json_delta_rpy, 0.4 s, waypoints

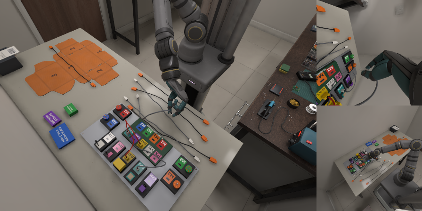R 464 198 205, 60 11 -79, -10 99 6, 1, tips 17 30 104, 13 50 105, 5 38 52. Base. Camera 747 357 696, -45 -36 -82, -67 74 5

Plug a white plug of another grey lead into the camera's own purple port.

{"arm": {"position": {"x": 94.0, "y": 45.4, "z": -60.0}, "rotation": {"roll": -0.5, "pitch": -1.5, "yaw": -0.5}, "grip": 0.00, "thumb": {"thumb_x": -0.7, "thumb_y": 16.0, "thumb_z": -6.0}, "index": {"index_x": 3.0, "index_y": -16.4, "index_z": -6.4}, "middle": {"middle_x": 0.0, "middle_y": 0.1, "middle_z": 0.0}}}
